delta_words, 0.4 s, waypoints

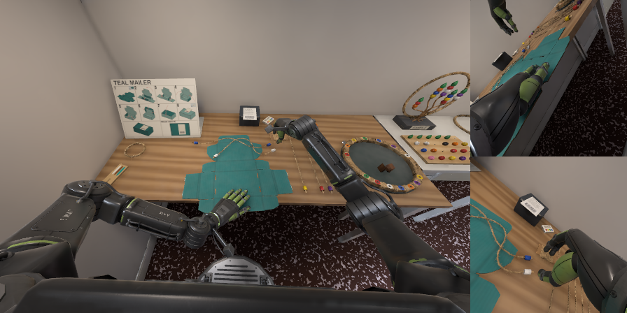R 198 503 541, -1 98 20, -4 -20 98, 38, tips 15 21 124, 24 73 126, 6 73 125, -9 41 66, -21 39 59. L -8 653 228, 14 97 18, -61 23 -76, 31, tips 56 -104 75, 26 -143 97, 4 -155 100, -18 -145 97, -40 -123 85. Base. Head 2 50. Camera 1417, 0 77 64, 100 0 0

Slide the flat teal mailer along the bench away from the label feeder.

R right 0 open 1t500500500i500500499m500500500r500500500l500500500 L left 1 up 3 near 2 tipnear 1 tipleft 1 close 4t500499500i500501501m502506507r500501500l500500500 B500500500
